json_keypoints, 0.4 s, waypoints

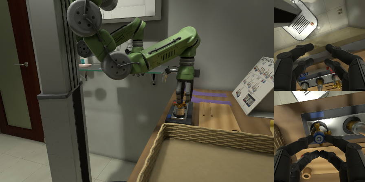R 417 -112 115, 0 0 -100, 51 86 0, 19, tips 18 -18 146, 18 18 146, -18 6 142, -18 -6 142. L 244 170 191, 0 0 -100, 70 71 0, 24, tips 18 20 147, 18 -20 147, -18 -20 147, -18 20 147. Base. Camera 155 -793 345, 8 96 -26, 100 -9 -1
{"right": {"points": [417.5, -112.2, 234.9, 407.0, -128.8, 114.9, 427.0, -95.2, 114.9], "thumb": [18.3, -17.5, 145.8], "index": [18.4, 17.6, 145.8], "middle": [-18.4, 6.3, 142.4], "ring": [-18.4, -6.5, 142.4]}, "left": {"points": [243.6, 170.0, 311.2, 258.9, 185.7, 191.2, 228.2, 154.7, 191.2], "thumb": [18.4, 19.9, 146.5], "index": [18.4, -19.7, 146.9], "middle": [-18.4, -19.7, 146.9], "ring": [-18.4, 19.7, 146.9]}, "base": [0.0, 0.0, 0.000]}

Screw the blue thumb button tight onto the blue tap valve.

{"right": {"points": [403.2, -120.6, 234.5, 390.9, -120.9, 114.5, 415.3, -119.3, 114.5], "thumb": [18.4, -7.0, 141.9], "index": [18.4, 1.8, 139.9], "middle": [-18.4, 2.4, 140.4], "ring": [-18.4, -2.4, 140.5]}, "left": {"points": [243.8, 170.1, 311.1, 259.2, 185.9, 191.2, 228.2, 154.7, 191.1], "thumb": [18.4, 20.3, 147.1], "index": [18.4, -20.0, 147.0], "middle": [-18.4, -20.0, 147.0], "ring": [-18.4, 20.1, 147.0]}}
